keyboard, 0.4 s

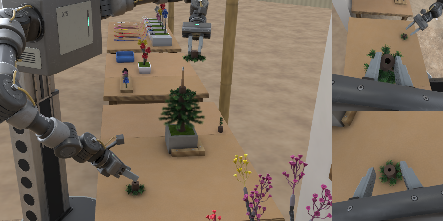R -109 729 1157, 63 67 39, 52 0 -85, 50. L 117 395 1513, -10 67 -73, -99 0 13, 26. Base. Camera 808, 1 39 92, 100 -2 0

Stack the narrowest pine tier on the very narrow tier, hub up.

L> a35 f13 s14 e1 x26
